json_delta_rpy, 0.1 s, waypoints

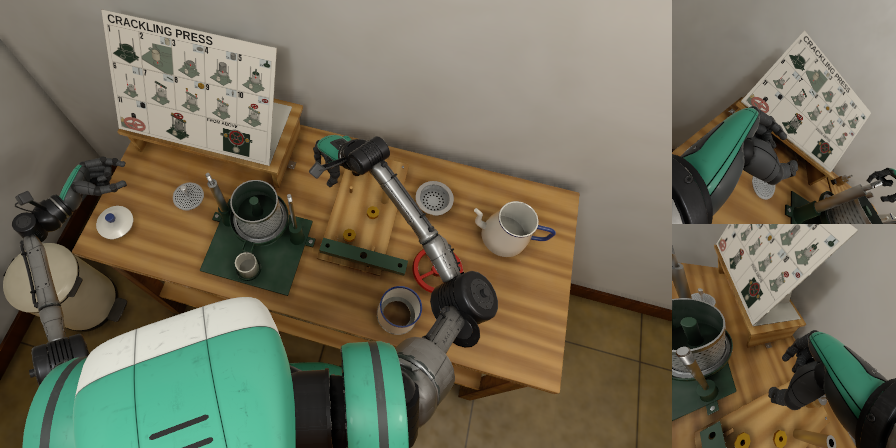R 566 -153 202, -7 17 -98, 92 39 0, 30, tips 15 16 124, 15 79 125, 7 43 74, -10 40 66, -21 40 59. L 590 330 193, 17 -97 -14, -98 -17 0, 24, tips 15 -20 124, 15 -73 126, 6 -44 74, -10 -40 66, -22 -39 59. Base. Camera 1 -149 1202, 39 -2 -92, -5 -100 0

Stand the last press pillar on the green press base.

{"right": {"position": {"x": 4.4, "y": -58.3, "z": -10.4}, "rotation": {"roll": -0.4, "pitch": 0.0, "yaw": -4.5}, "grip": 0.31, "thumb": {"thumb_x": 0.1, "thumb_y": 0.1, "thumb_z": 0.0}, "index": {"index_x": -0.1, "index_y": -0.7, "index_z": -0.3}, "middle": {"middle_x": 0.0, "middle_y": 0.0, "middle_z": 0.1}, "ring": {"ring_x": -0.1, "ring_y": -0.2, "ring_z": 0.0}, "little": {"little_x": -0.5, "little_y": 0.0, "little_z": -0.6}}, "left": {"position": {"x": -0.3, "y": 0.4, "z": 0.5}, "rotation": {"roll": 0.3, "pitch": 0.2, "yaw": -0.1}, "grip": 0.26, "thumb": {"thumb_x": 0.1, "thumb_y": 0.4, "thumb_z": 0.0}, "index": {"index_x": 0.0, "index_y": 1.0, "index_z": 0.0}, "middle": {"middle_x": 0.0, "middle_y": 0.1, "middle_z": -0.8}, "ring": {"ring_x": 0.0, "ring_y": -0.1, "ring_z": 0.1}, "little": {"little_x": 0.2, "little_y": 0.0, "little_z": 0.0}}, "base": {"forward": 0.2, "left": 0.6, "turn_left": 0.0}}
